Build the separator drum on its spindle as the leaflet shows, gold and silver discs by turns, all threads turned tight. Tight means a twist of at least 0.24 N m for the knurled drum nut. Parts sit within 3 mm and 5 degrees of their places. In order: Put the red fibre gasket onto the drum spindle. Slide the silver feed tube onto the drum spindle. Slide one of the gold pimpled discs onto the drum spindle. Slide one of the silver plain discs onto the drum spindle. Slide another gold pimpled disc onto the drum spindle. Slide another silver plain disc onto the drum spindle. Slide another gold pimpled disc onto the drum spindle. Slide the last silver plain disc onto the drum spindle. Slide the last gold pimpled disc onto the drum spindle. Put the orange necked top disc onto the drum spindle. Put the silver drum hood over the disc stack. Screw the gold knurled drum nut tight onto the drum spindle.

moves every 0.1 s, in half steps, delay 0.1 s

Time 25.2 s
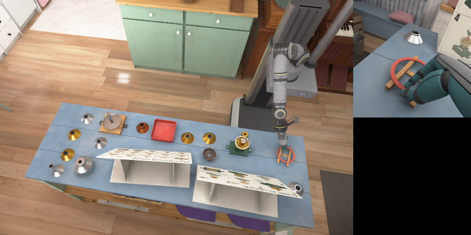C560 R652793375545588487473500404000t513531604i514544605m505537554e633701463

R528430520502472501500i501496499
R540414530504464501500
R550402537506456499500
R554394541506452499500
R556392545507450501500t501505498i501495498
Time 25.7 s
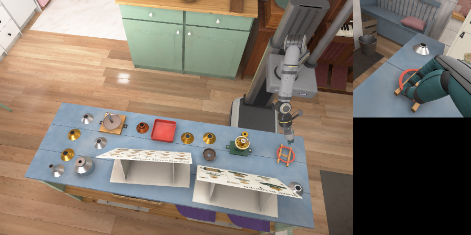C560 R658778380546589497491501400000t513533604i515542605m505538554e647687466

R558392546507450501500
R556394545507450501500t501502499i500498499
R555396544507450501500t500502500m500499501
R548408539506456499500m500499502
R539424531506464499500
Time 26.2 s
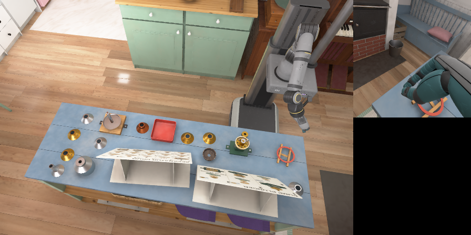C560 R668760389544589512519504402000t513533604i515542605m505537555e656680472

R529448521504474498500
R517470511m500500501
R507488503
hold
hold
